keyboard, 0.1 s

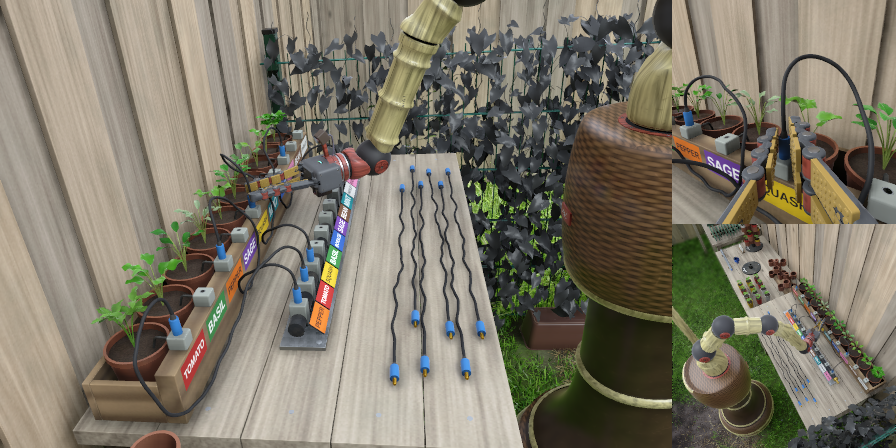R -198 439 1029, -90 6 -42, -43 -1 91, 12. Base. Camera 579, -3 45 89, 100 7 0

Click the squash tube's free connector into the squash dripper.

> z15
